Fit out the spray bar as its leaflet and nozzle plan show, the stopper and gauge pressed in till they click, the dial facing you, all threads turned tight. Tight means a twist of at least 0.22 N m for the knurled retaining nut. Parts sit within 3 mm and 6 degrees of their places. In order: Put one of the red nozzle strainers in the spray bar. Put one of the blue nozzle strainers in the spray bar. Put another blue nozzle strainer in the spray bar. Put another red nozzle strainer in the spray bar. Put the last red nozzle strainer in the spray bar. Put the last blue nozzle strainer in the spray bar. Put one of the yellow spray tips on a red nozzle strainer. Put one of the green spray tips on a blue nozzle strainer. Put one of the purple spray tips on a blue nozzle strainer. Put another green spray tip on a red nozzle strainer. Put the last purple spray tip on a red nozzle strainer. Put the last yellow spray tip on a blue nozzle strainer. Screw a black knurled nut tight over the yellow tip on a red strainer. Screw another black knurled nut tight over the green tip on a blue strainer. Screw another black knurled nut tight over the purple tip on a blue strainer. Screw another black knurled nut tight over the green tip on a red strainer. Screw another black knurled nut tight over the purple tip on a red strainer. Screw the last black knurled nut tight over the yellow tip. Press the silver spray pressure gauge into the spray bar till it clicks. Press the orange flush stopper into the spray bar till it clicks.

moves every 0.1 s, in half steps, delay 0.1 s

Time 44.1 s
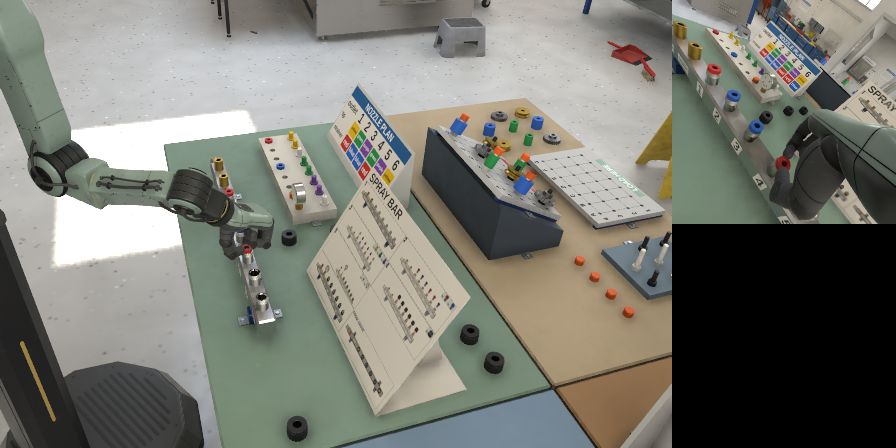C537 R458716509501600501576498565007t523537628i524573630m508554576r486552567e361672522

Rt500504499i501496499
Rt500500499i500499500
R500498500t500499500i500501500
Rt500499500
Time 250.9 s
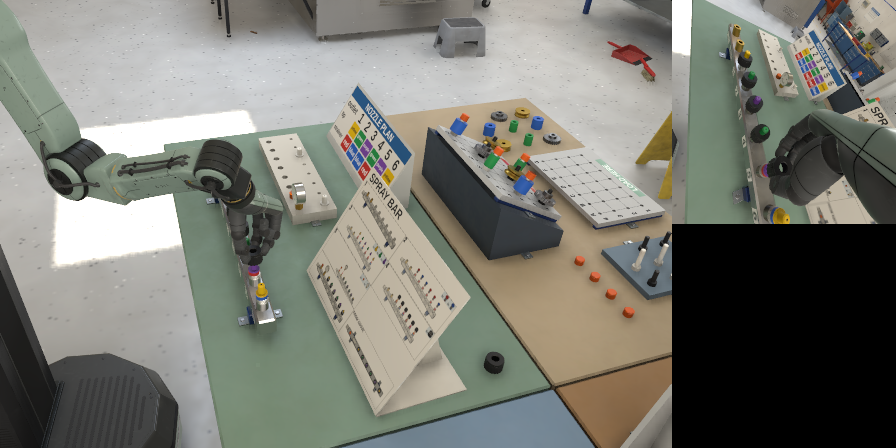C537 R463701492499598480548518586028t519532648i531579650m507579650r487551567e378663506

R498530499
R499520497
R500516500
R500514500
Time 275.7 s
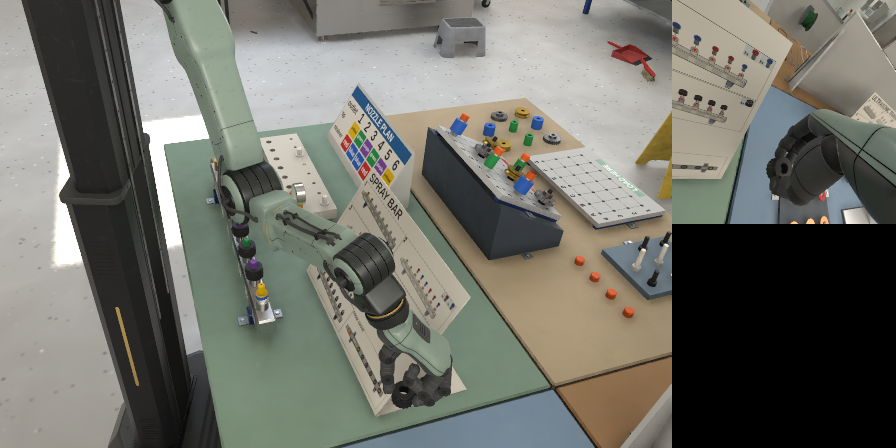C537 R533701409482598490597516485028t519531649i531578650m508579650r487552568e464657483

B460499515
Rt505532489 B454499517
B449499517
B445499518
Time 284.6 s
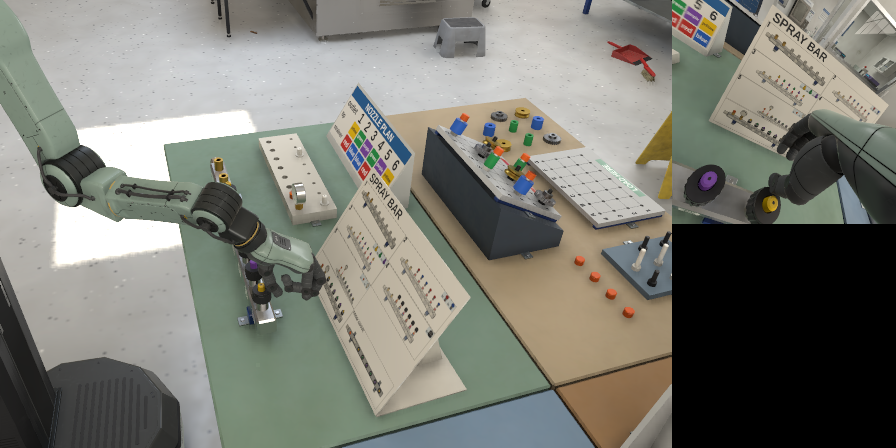C537 R482711473500600500599500516035t520535647i531588650m508589650r487548580e377664502

R456502497t497489501
R463502515t501491501
R471502527t504491501
R487502536t507494501
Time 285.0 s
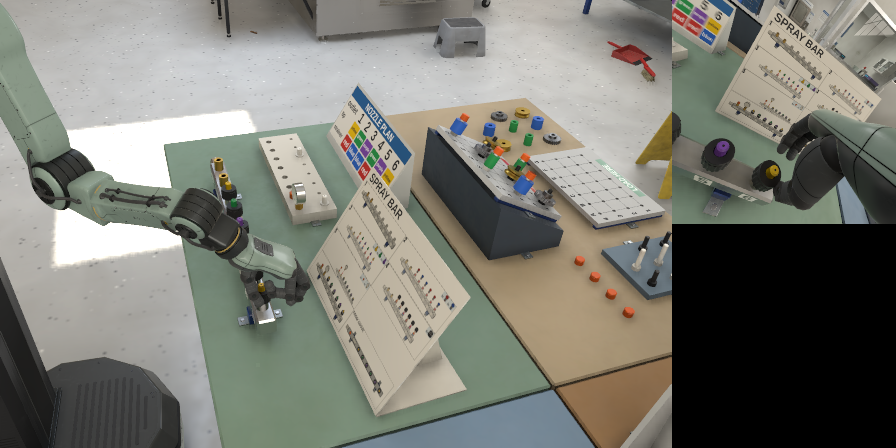C537 R474711471501600500599499516044t511526647i531588650m508589650r487548580e371666503

R502502538t509498501
R517500533t509503501
R530500528t509508501
R541500511t506512500
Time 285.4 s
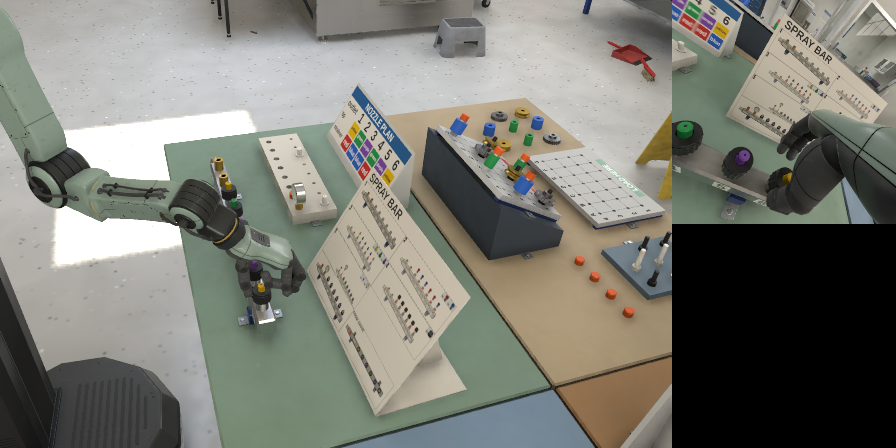C537 R473711478500600500599500516057t517513649i531588650m508589650r487548580e369668506

R544500492t502515499
R535500473t497514499
R520500458t494509499
R500498454t491503500
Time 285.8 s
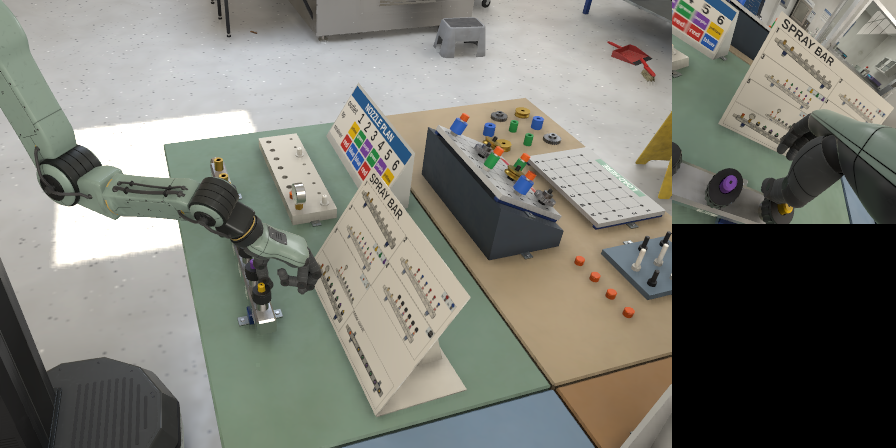C537 R481711479500600500599500516043t529526649i531588650m508589650r487548580e375665504

R479500457t489496500
R464504472t490491501
R456504490t493487501
R460504514t498486502
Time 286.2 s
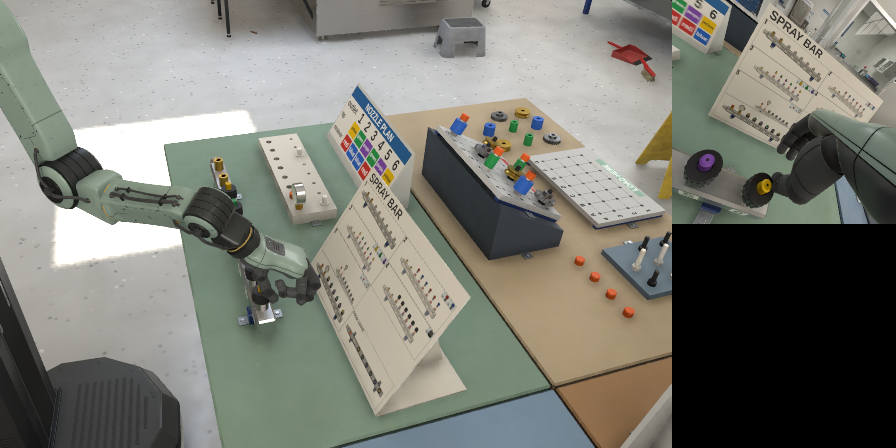C537 R480710471500600500599500516033t520537647i531588650m508589650r487548580e375665502

R469502528t502487502
R483502536t506490501
R499502539t509496501
R516502535t509501500
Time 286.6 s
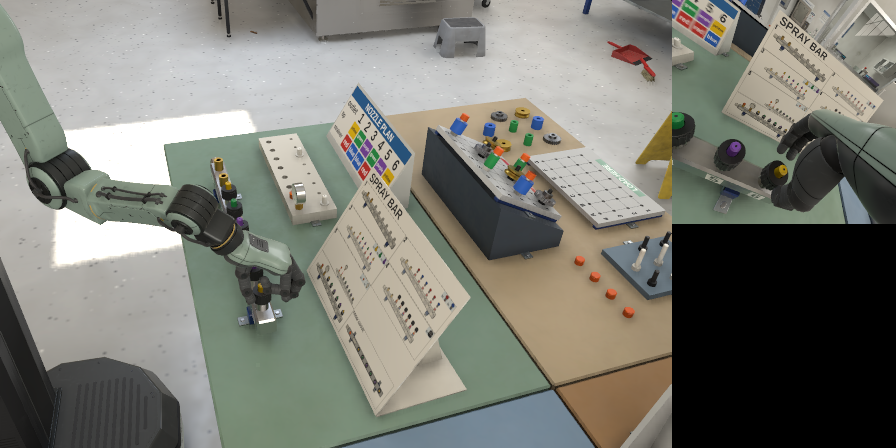C537 R472711474500600500599500516052t512518648i531588650m508589650r487548580e369667505

R530500528t508506500
R538500512t506510500
R544500494t502514500
R537498474t498515499
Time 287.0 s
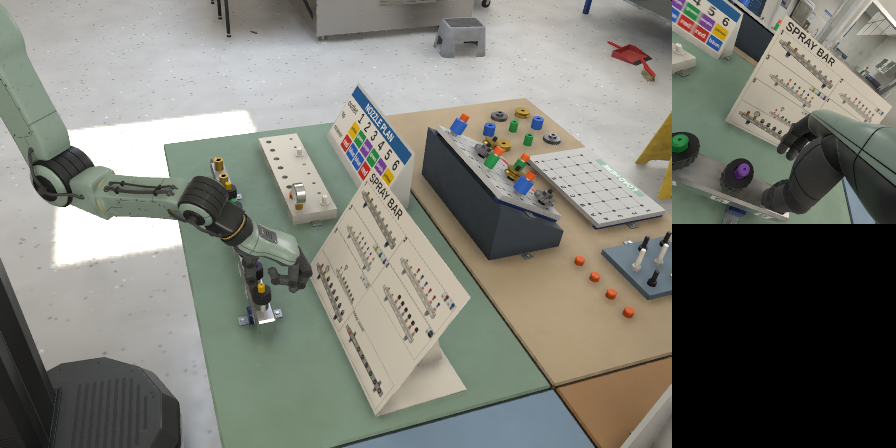C537 R477711480500600500599500516057t525512649i531588650m508589650r487548580e371667506

R524498458t494514499
R502500453
R480502455t489499500
R465502470t488493501
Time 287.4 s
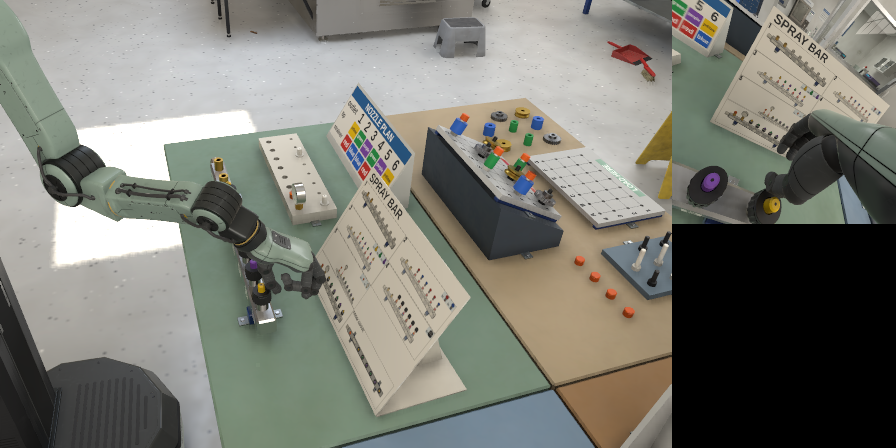C537 R482711474500600500599500516035t528535647i531588650m508589650r487548580e376664502

R456504490t491488502
R460504512t496486502
R466504525t501486502
R468502524t506489501
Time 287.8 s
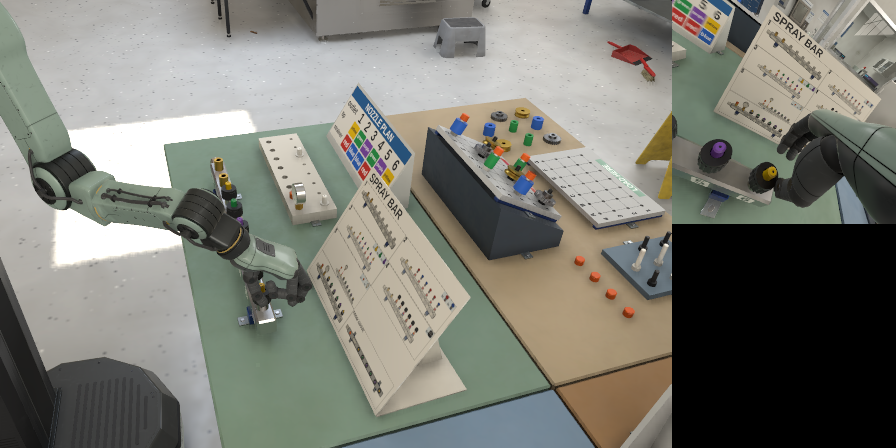C537 R475711470501600500599499516040t511530647i531588650m508589650r487548580e371666503

R469502513t509494501
R478500502t506499500
Rt503504500
Rt501505500
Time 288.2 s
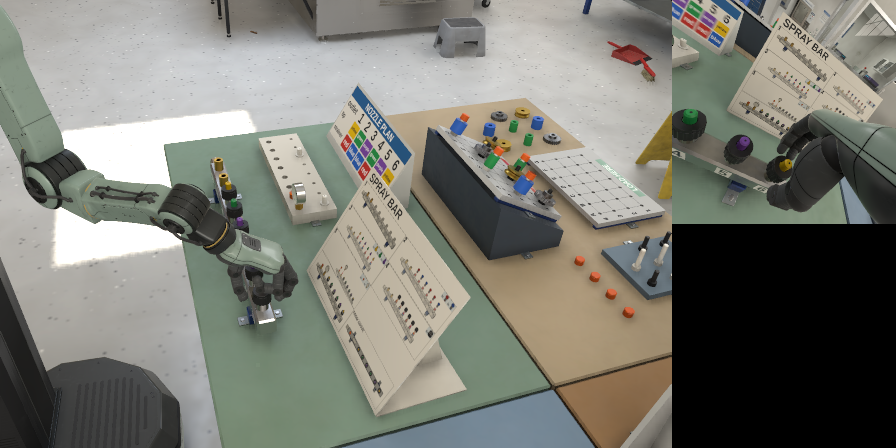C537 R469711474500600500599500516051t517519649i531588650m508589650r487548580e366668506

hold
R499500502500498500500
R499500502500482500500
R500500500500458500500
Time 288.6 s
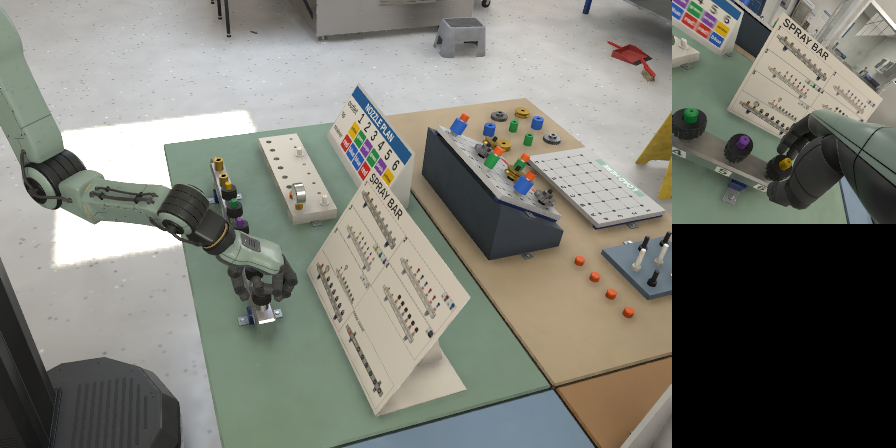C537 R469711474500600500599500517046t519523649i531588650m508589650r487548580e366668506

R501500498500440500500
R501500498502428501500t500501500i500499500m500499500
R501500498502422501500t500504500i500495500m500495500
R501498498500418500500t500505500i500495500m500494500
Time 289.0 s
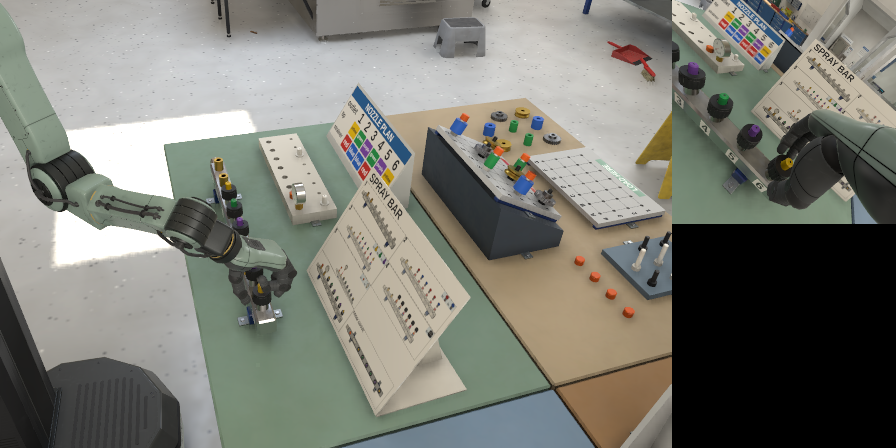C537 R468711474500600500583500556046t519524649i531588650m508589650r487548580e374664499

R500498500499426502500t500505500i500495500m500494500
R500498500501438503500t500505500i500495500m500494500
R500498500502460501500t500505500i500495500m500494500
Rt500505500i500499500m500500499
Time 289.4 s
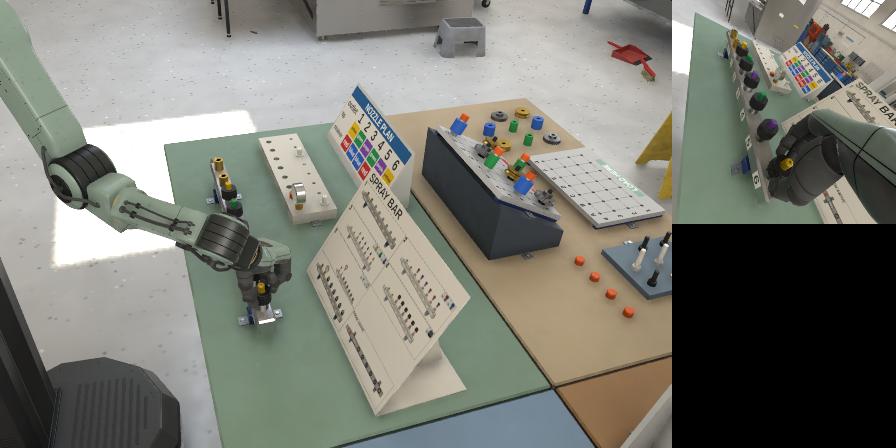C537 R469711474500600500541500591034t520529649i531582650m508582650r487548580e388655490

Rt500509498i499495499m500495498r500500499
Rt501521494i498489497m500489496r500500497
Rt503532488i498483494m499483493r500500496
Rt504532488i498482494m499482493r500500496
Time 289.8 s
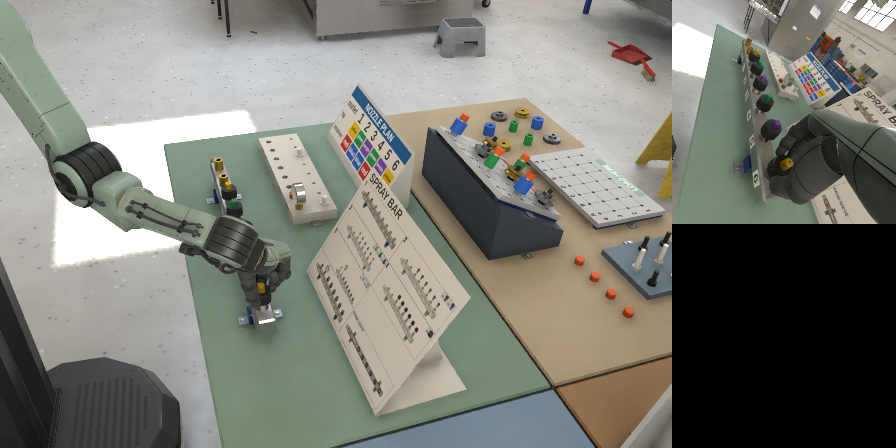C537 R469711473500600500535499594031t519531649i531581650m508581650r487548579e390654489

R499498502500520500500t503533488i498481494m499482493r500500497
R500498500500548500500i498482495r500500497
R500498500500568500500r500500497
R500498500498578499500r500501497
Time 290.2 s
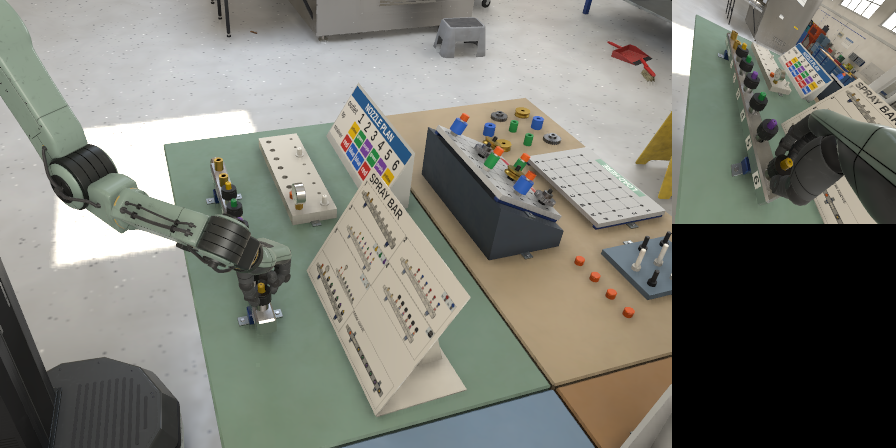C537 R469711474500600501551500586028t519532648i531579650m507580650r487548574e385657491

R500498500498580499500t505533488r500501497
R500498500500574500500
R500498500500558500500r500501497
R500498500499530497500
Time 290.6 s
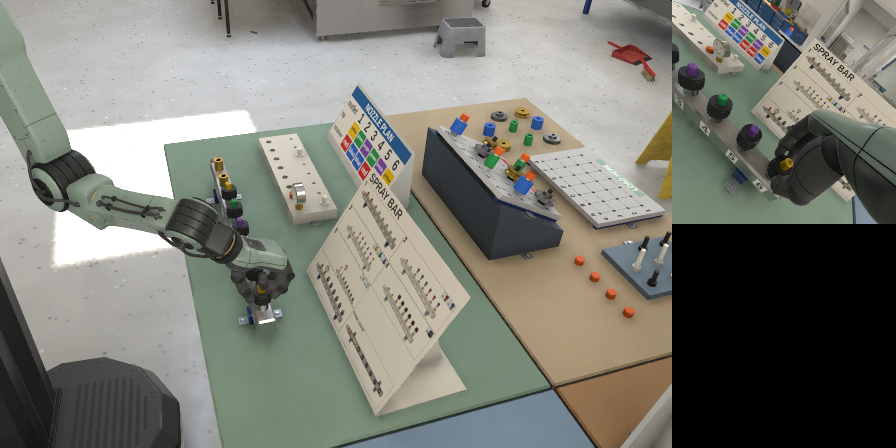C537 R468711474499600501590500544028t518532648i532579650m507580650r487549570e372666501

hold
R501498498t507533488r499502499
hold
R501498498499510502500
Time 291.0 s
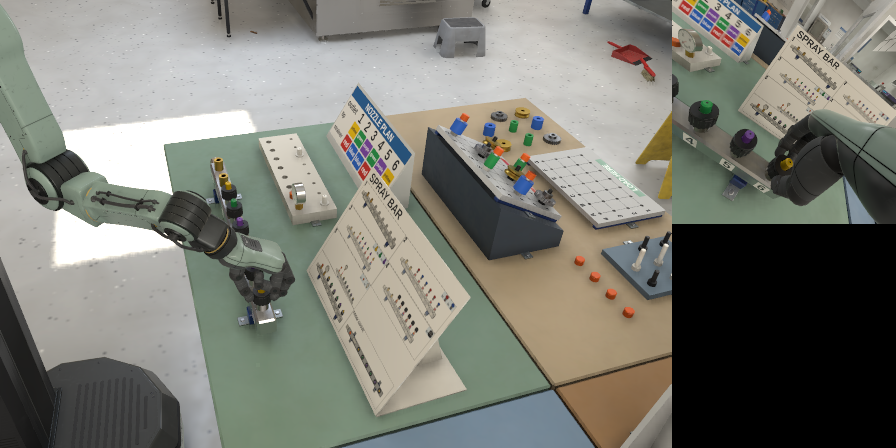C537 R468711474501600500595499531028t518532648i532579650m507579650r486551568e368667503

R501498498499538502500
R501498498500558500500
R500498500498562499500
R500498500498562499500t506530490i496484495m501485495
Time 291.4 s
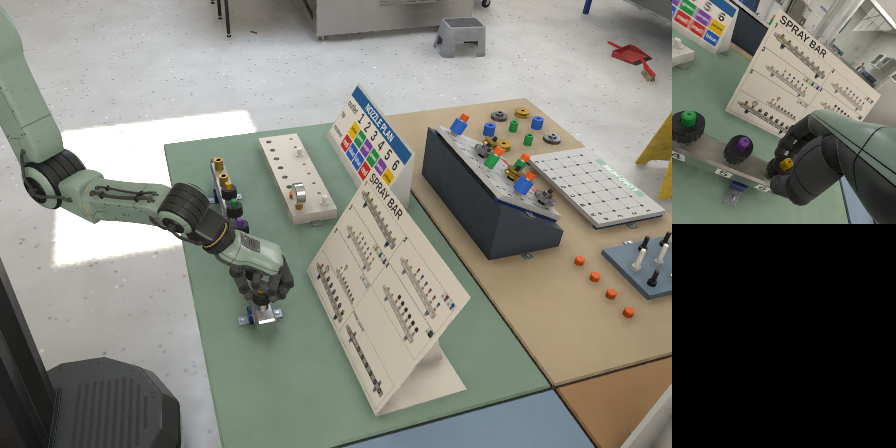C537 R469711474500600501600500507027t518532648i532579650m507579650r486552567e365669507

R501498498500560500500t508534488i496483494m500484493
R499498497500560500500m500483493
R499498497498560499500t510534488
R500498496498544499500t511534488
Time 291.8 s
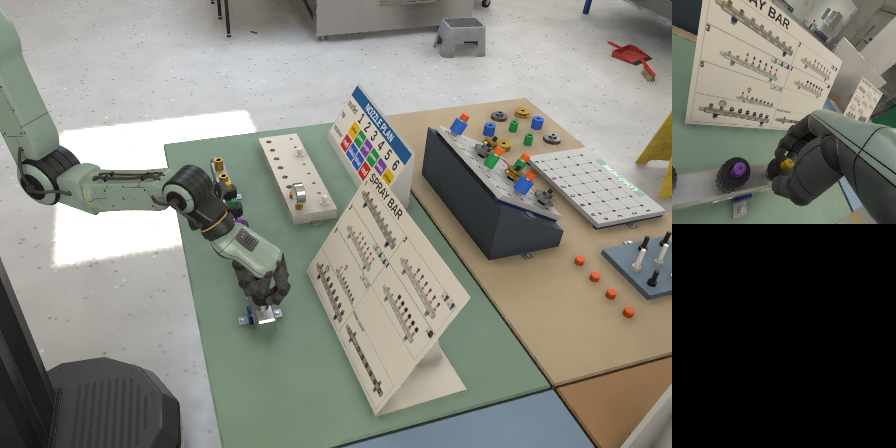C537 R469711474500600501595500468027t516532648i532578650m508580650r486552567e360670512

R500498496499520502500
Rt515534488
hold
R498498495500504500500
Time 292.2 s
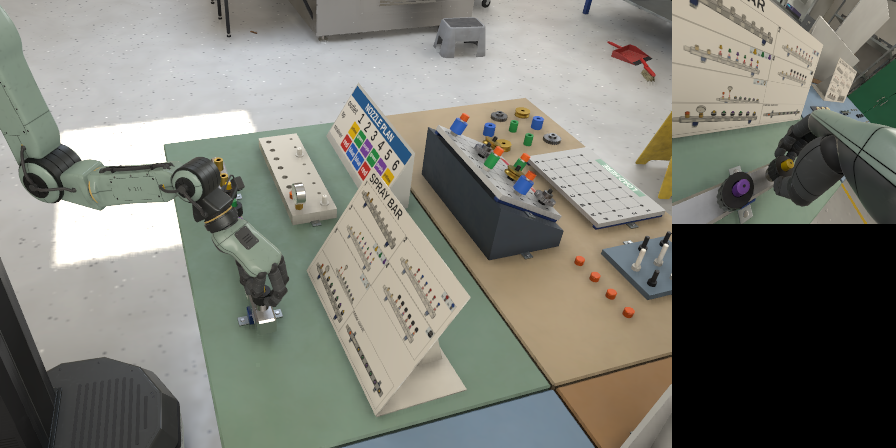C537 R469711474500600500584500446027t513533648i532577649m509580650r486552567e361670514

R498498495500514500500t517534488
R498498495500530500500
R498498495499540502500
R497498497499542502500t518534488m498482493
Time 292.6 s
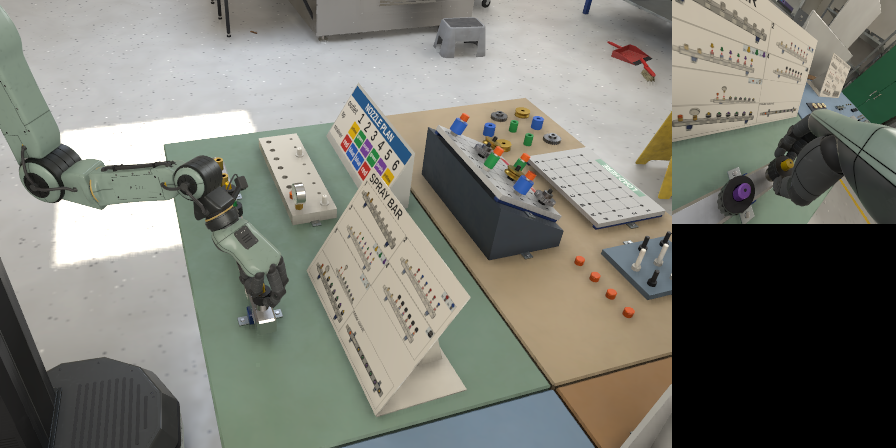C537 R469711474501600500578499438027t514533648i532577649m509580650r486552567e361670514

R497498497500530500500
Rt519535487i496484495
R496498494501506503500
R496498494501506503500t521535487
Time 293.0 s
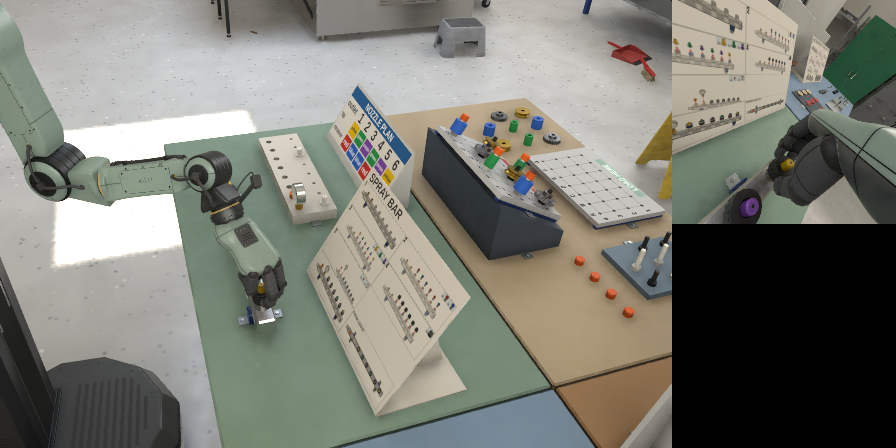C537 R469711474501600500566499425026t513533648i532577649m508580650r486552567e363670515

hold
Rt515532490i497485495m500484494
Rt509515497i498493498m500492498
R497496497t499500500i499500500m499500500
R497496497t500499500i499501500m499500500
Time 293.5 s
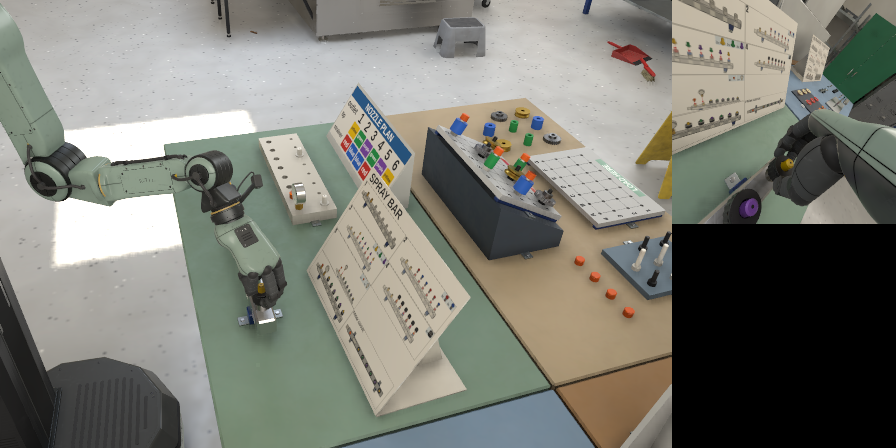C537 R469711474501600500565499424027t514532648i533577650m508580650r486552567e363670515

Rm500501500
R496498498i500501500
Rt501500500i500501500m500503500
Rt501496499i500505499m500506499r500499502
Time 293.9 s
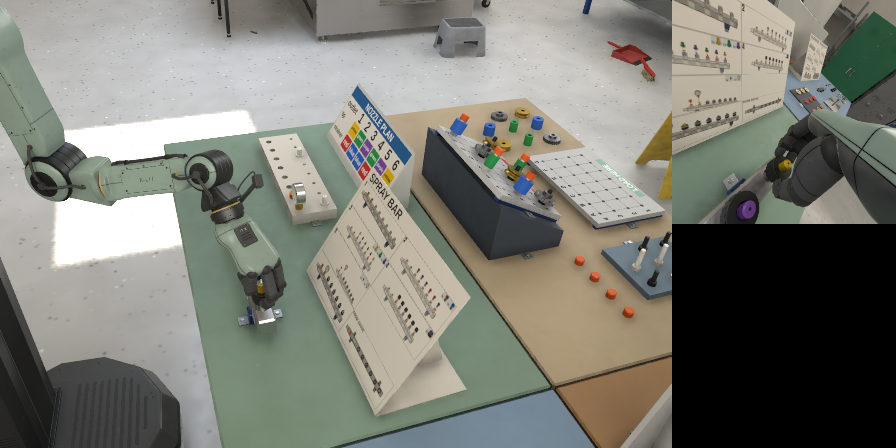C537 R469710474501600500564500423032t513529648i532580650m508581650r486552567e364670515

Rt504494500i499507500r500498506
Rt505496500m500503500
R499498502t504499500i499502500r501499507
R499484502t502501500r501499506
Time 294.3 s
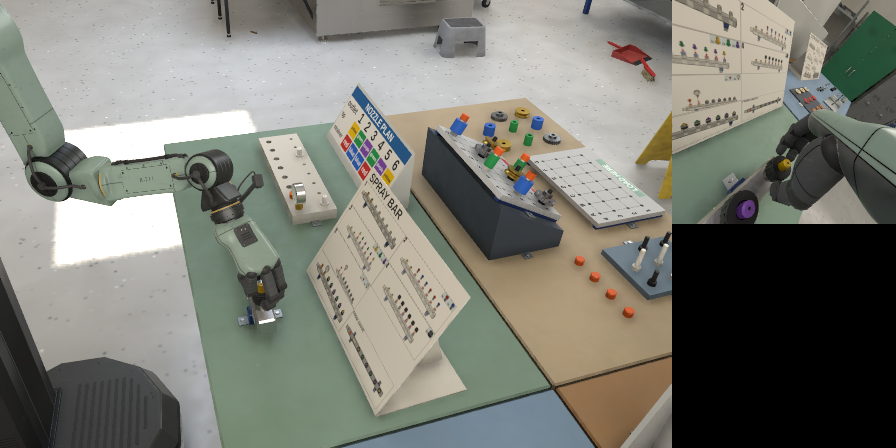C537 R469710473500600500564500423042t516525648i532586650m508586650r486550571e364670515

R501468503500498500500r501499505
R505452515500494500500r500499503
R510442532500488500500
R516448561500478500500
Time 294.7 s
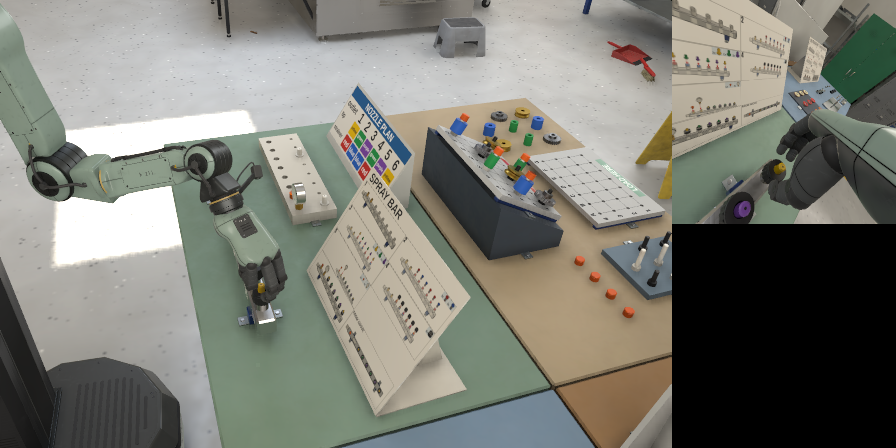C537 R469704475501600500565500424042t519526648i531586650m508587650r487549579e365669515

R521460585499468502500
R524472599499462502500
R522484604500462500500
R518492607501462498500
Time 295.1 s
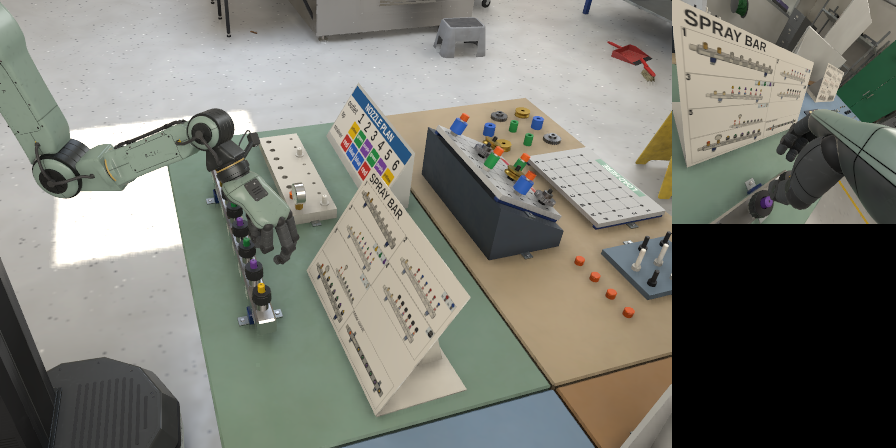C537 R473694492500600499580499440042t519526648i531586650m508587650r487548579e367669517

R516498608502462501500
R514504608502464501500
R512508607502464501500
R512510607502464501500
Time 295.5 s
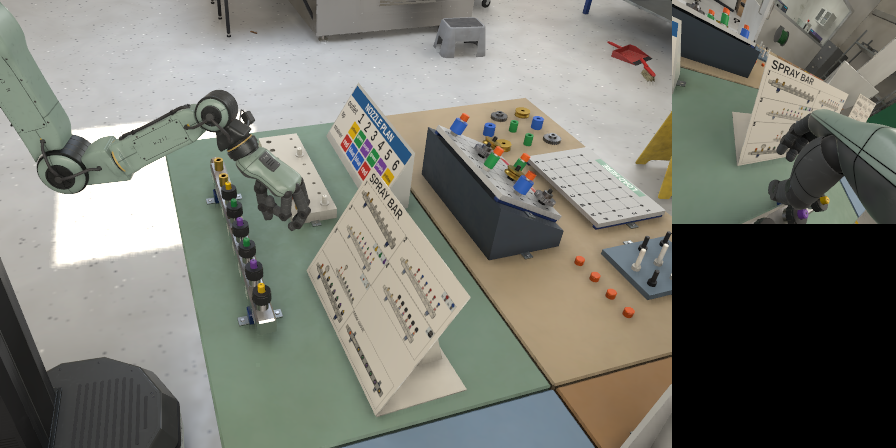C537 R477694516501600498594499465042t519526648i531586650m508587650r487548579e367669521

R514510608503464499500
R512512607503464499500
R511514609504464502500
R512516607504466502500
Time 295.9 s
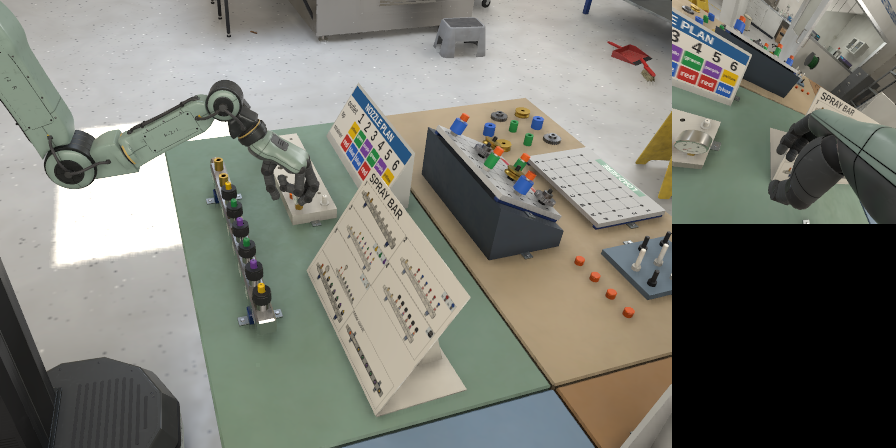C537 R479696539501600499600499492042t519526648i531586650m508587650r487548579e369668525

R513518605503466499500
R512522602503466499500
R509526597502468501500
R507530572502476501500
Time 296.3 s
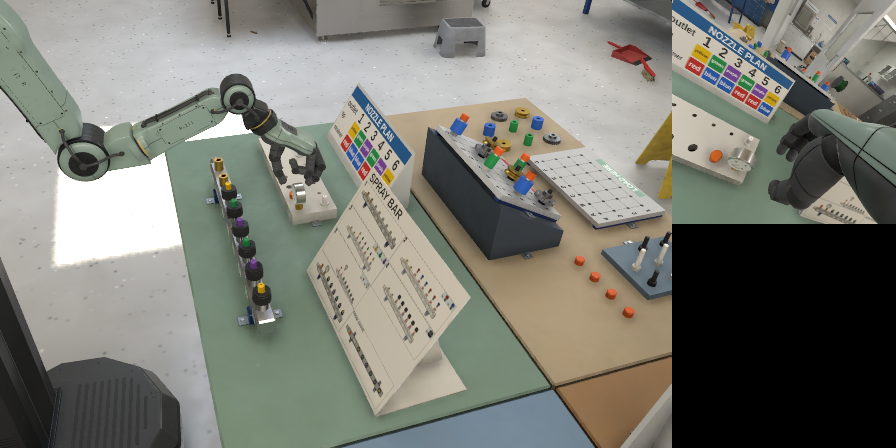C537 R482700563500600499598500518042t519526648i531586650m508587650r487548579e373667530

R505532545503484499500
R502524520
R500516504
hold
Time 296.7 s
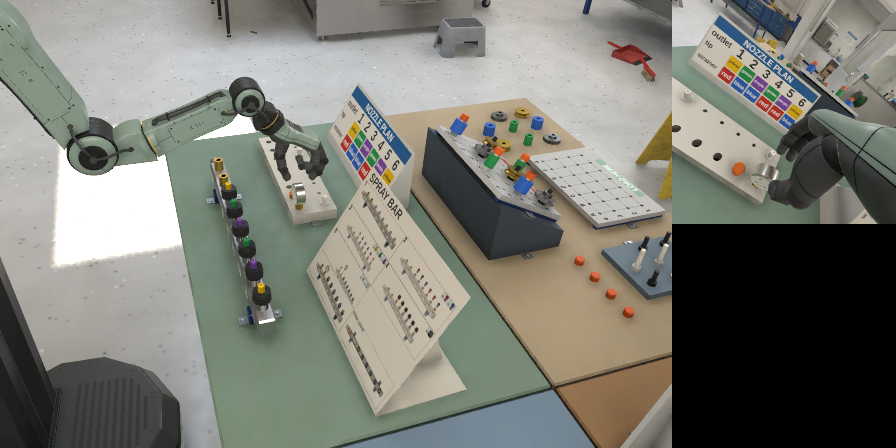C537 R483706574500600500595500531042t519526648i531586650m508587650r487548579e376665533

R500502500500500500500
hold
hold
hold
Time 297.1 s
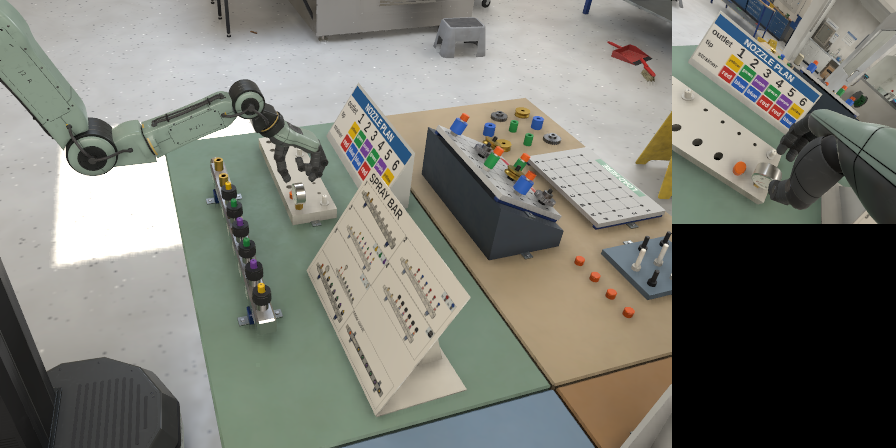C537 R483707574500600500595500531042t519526648i531586650m508587650r487548579e376666533

R501512498
R501526498
R500538500
R500542500m501498500
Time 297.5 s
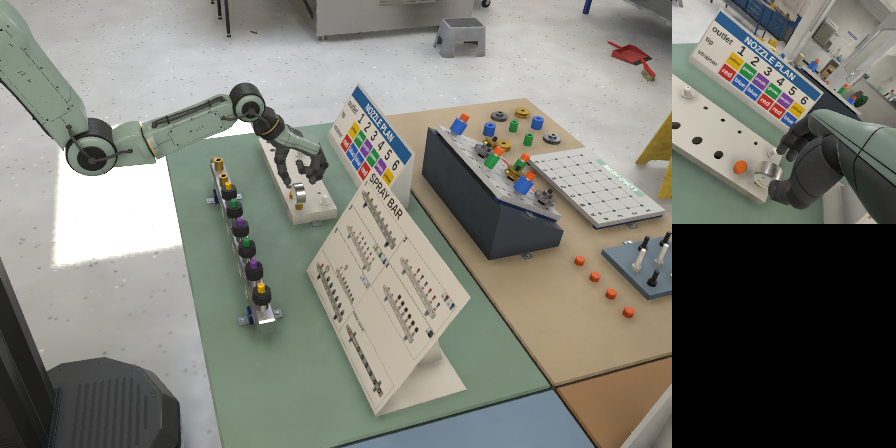C537 R483709574500600500595500531042t519526648i531586650m508587650r487548579e375666533

R498536499t501504501i500496501m501495500
R498524499m500495500
R500512500t501504500i500495500m500494500
R500504500t500506500i500494500m500494500
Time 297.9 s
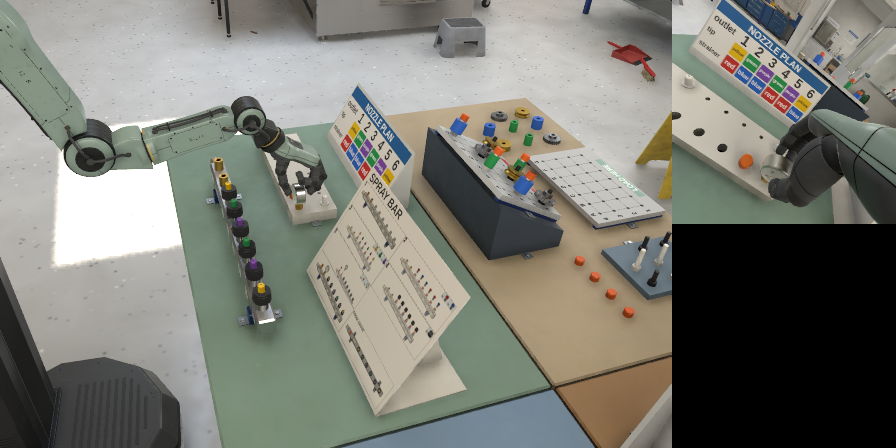C537 R483717574500600500595500531035t519528649i531583650m508583650r487548579e374666532

Ri500493500m500494500
Rt500505500i500494500m500494500
Rt500505500i500493500m500494500
Rt500500499i500493500m500499500
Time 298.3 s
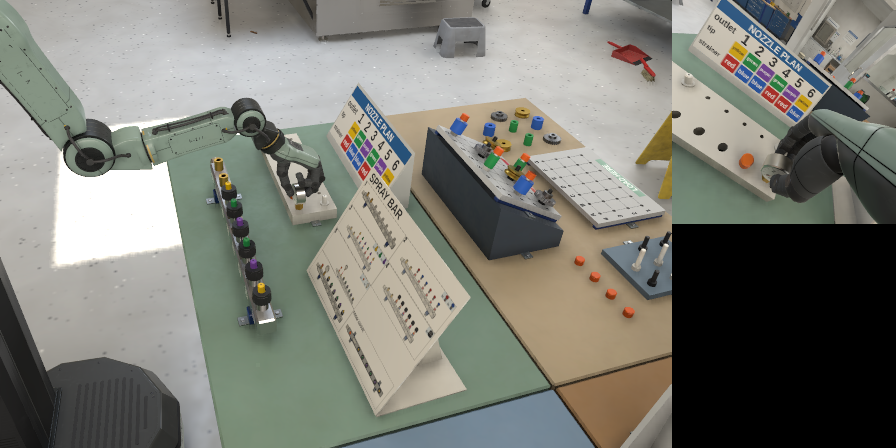C537 R483718574500600500595500531023t520534649i531576650m508576650r487548579e374666532

Rt500507498i499496499m500496498
Rt502521494i498492497m499491496r500500498
Rt504533488i497487494m499486493r500500496
Rt504535487i497484494m499484493
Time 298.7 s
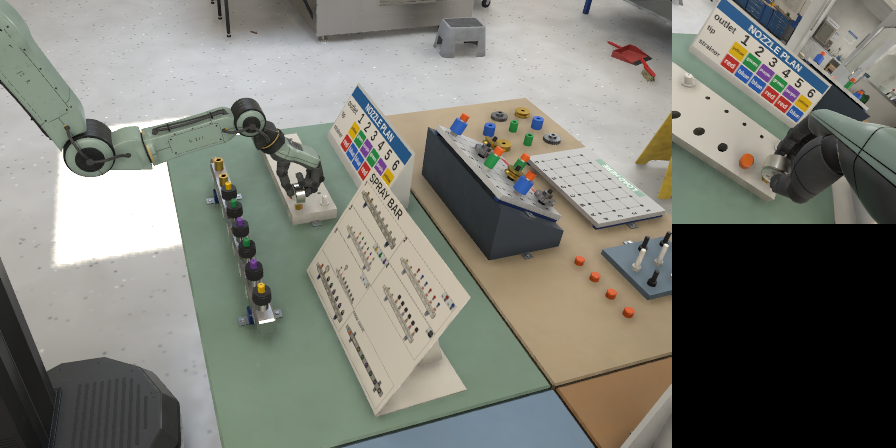C537 R483718574500600500595500531019t519535649i531573650m508574650r487548579e374666532

Ri497483493m499483492r500500497
Rr500500497
Rr500500497
Rr500501497
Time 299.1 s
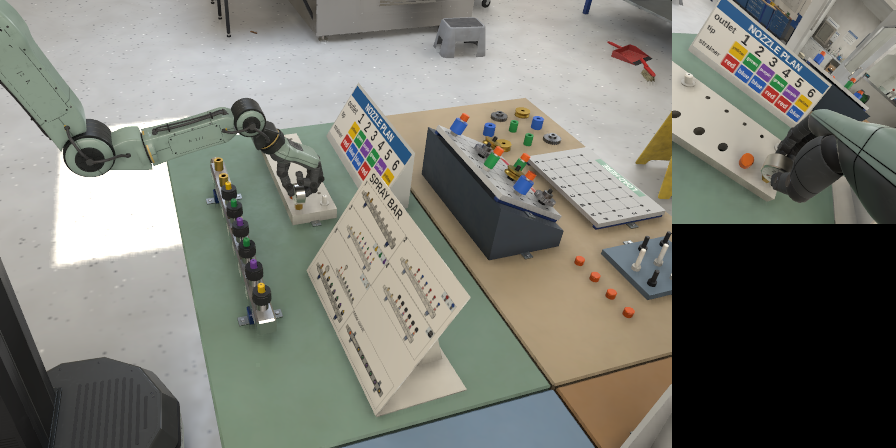C537 R483718574500600500595500531018t519536648i530573650m509573650r487549574e374666532

R500496500r500501497
R500482500
R498466499r500501497
R488448502
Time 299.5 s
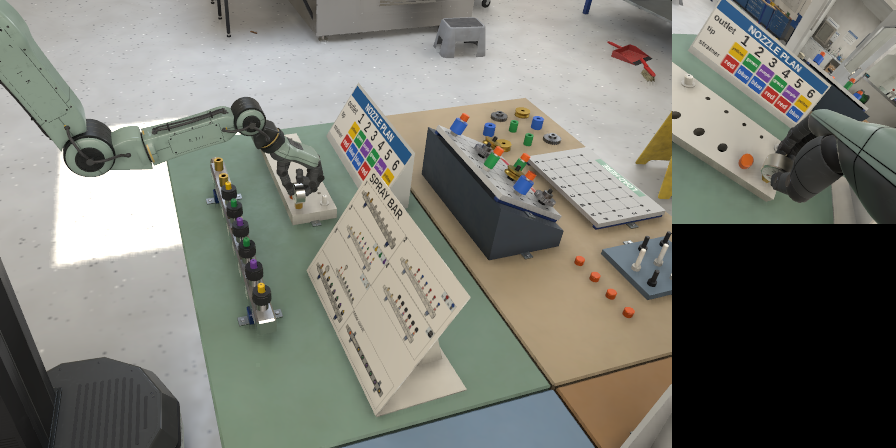C537 R483717574500600500595500531018t519536648i530573650m509573650r487549571e374666532

R472434506
R443436511i498483494r500502499
R418446516
R404452518
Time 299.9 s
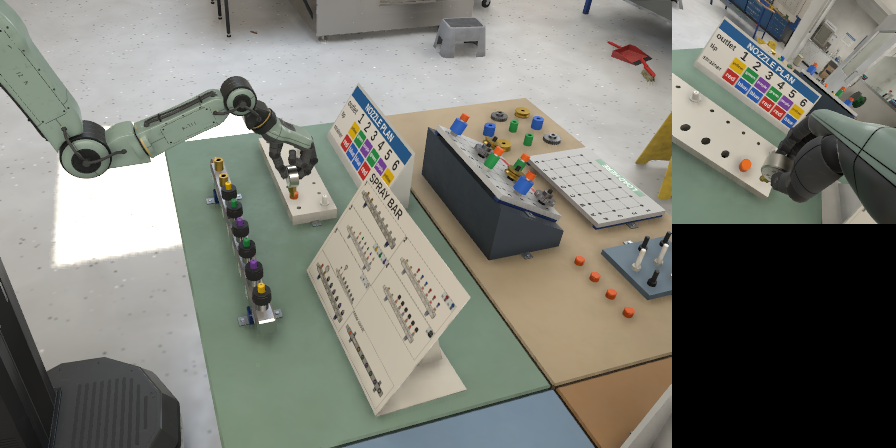C537 R476703575501600500595499531018t519536648i530573650m509573650r487551568e370667532

R401456519
R401460519
R401462519
R405468519
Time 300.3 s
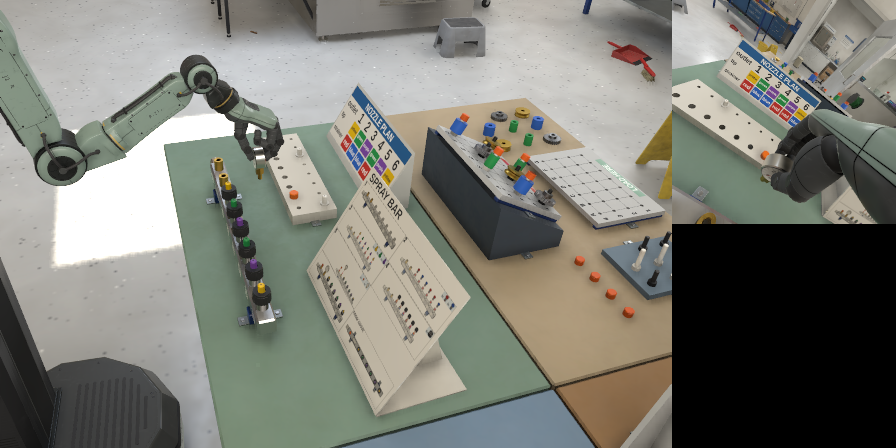C537 R455693579501600500595499531018t519536648i531573650m509573650r487552568e357671529

R411476517
R432496513
R458514508
R481518505
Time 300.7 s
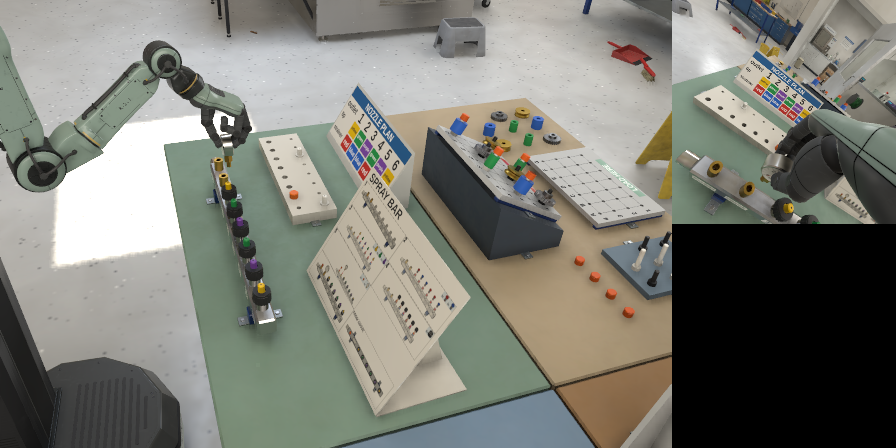C537 R436689583501600500595499531018t519536648i531573650m509573650r487552568e347672525

R495514502
hold
hold
hold
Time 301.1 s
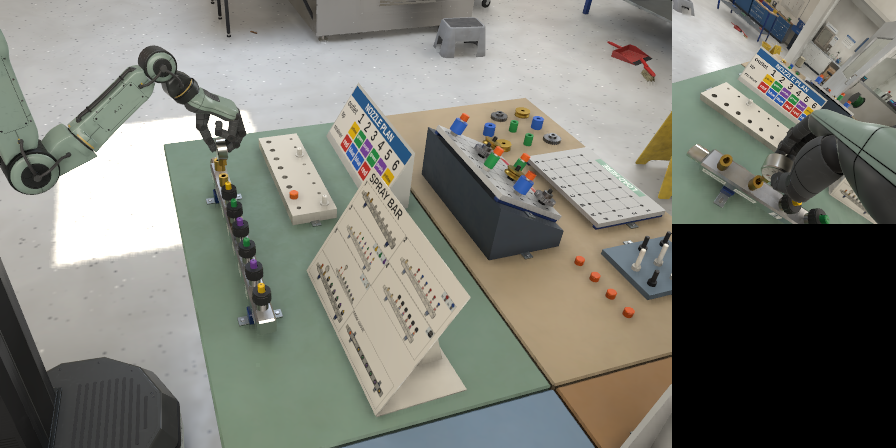C537 R434692583500600500595500531018t519536648i531573650m509573650r487552568e345672524

hold
hold
R500510500499498502500
R499518502499496502500
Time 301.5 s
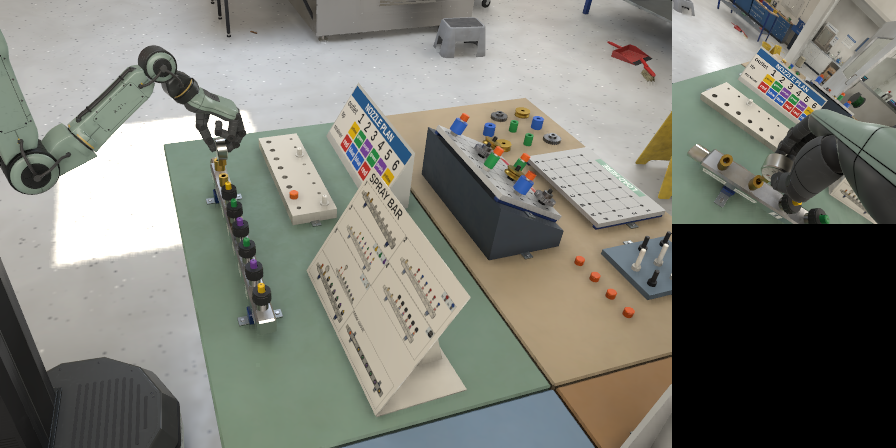C537 R434692583500600500595500531018t519536648i531573650m509573650r487552568e345672524

R499518502
R500514500
R500514500
R500514500
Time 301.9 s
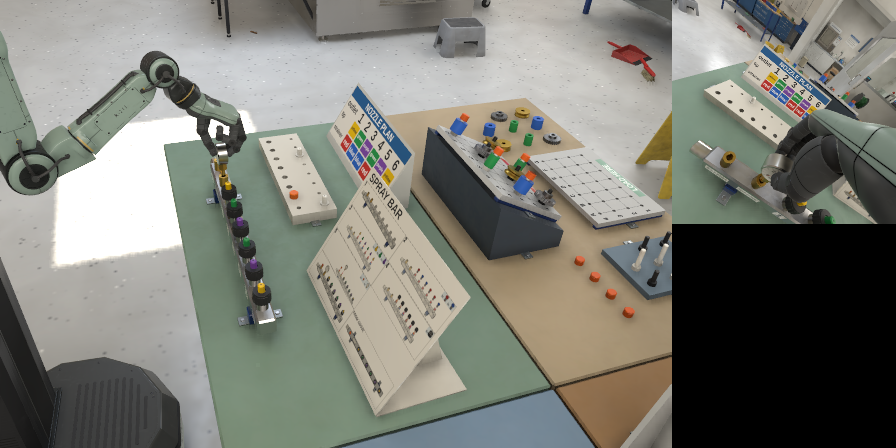C537 R434695584499600500595501533018t519536648i531573650m509573650r487552568e344672523

R500516500
R498516499
R498510499
R500504500
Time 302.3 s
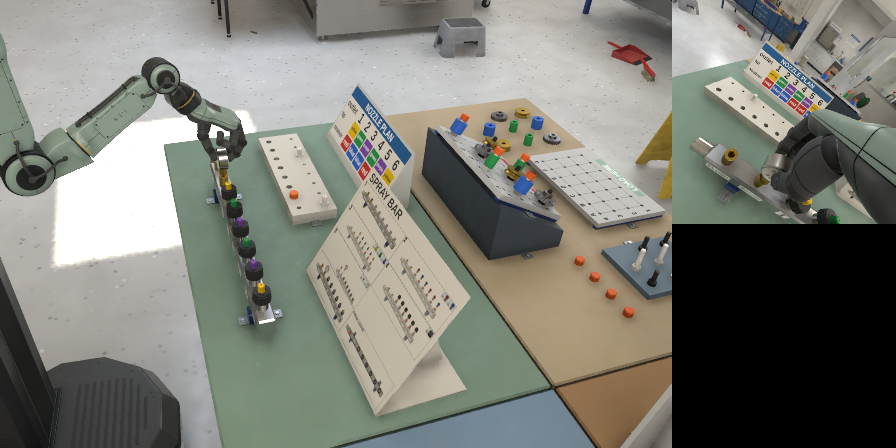C537 R434699583499600500595501533018t519536648i531573650m509573650r487552568e343673522

hold
hold
R500504500
R500510500499500502500
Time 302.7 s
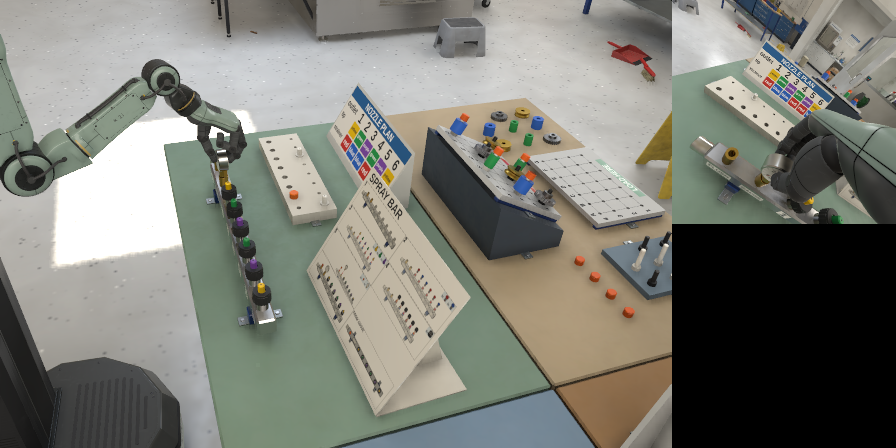C537 R434700583499600500595501533018t519536648i531573650m509573650r487552568e342673522

R500512500
R500518500
R500522500
R498524499
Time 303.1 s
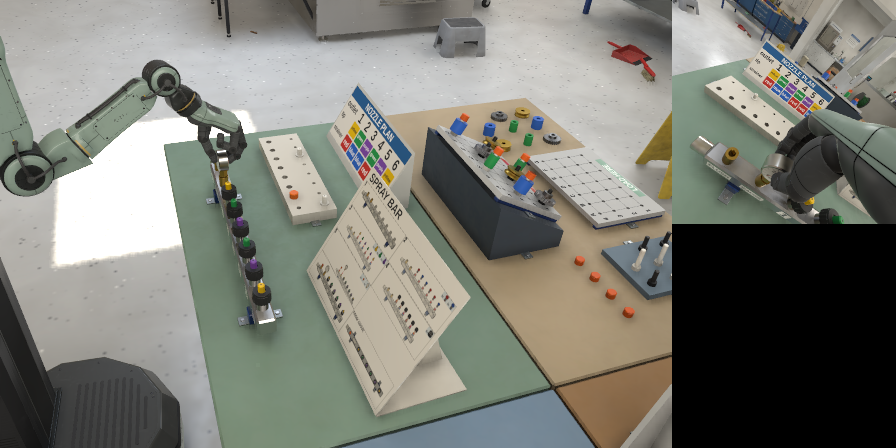C537 R434700584499600500595501533017t519536648i531573650m509573649r487552568e343672522

R500524500
R500522500
R500514500
R500506500
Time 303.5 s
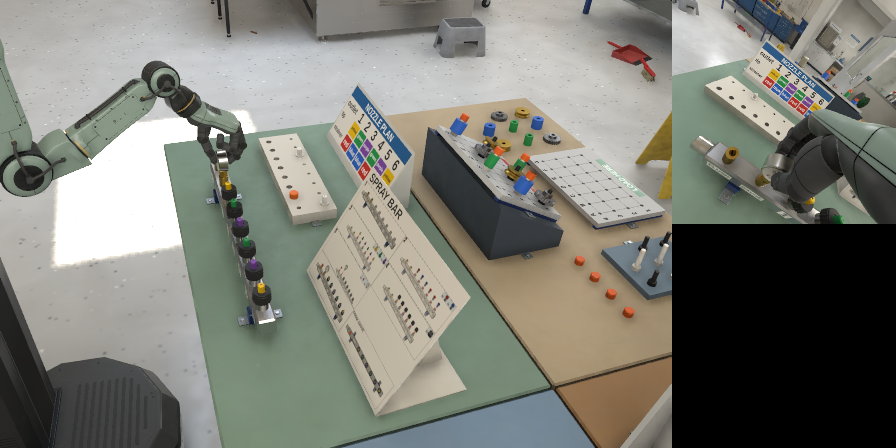C537 R434700583499600500595501532017t519536648i531573650m509573649r487552568e342672522

R500498500
R500492500
R500492500
R500490500
